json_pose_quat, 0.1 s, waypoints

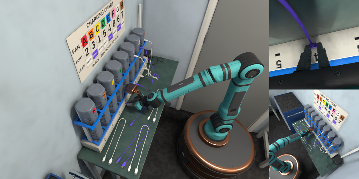R 717 321 820, 80 12 -58, -15 99 0, 15. Camera 308 947 1833, 33 -57 -75, -87 -50 0
{"arm": {"position": [0.717, 0.321, 0.820], "rotation": [0.455, -0.065, 0.887, 0.034], "gripper": 0.015}}

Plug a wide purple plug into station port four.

{"arm": {"position": [0.726, 0.322, 0.819], "rotation": [0.454, -0.068, 0.888, 0.033], "gripper": 0.000}}
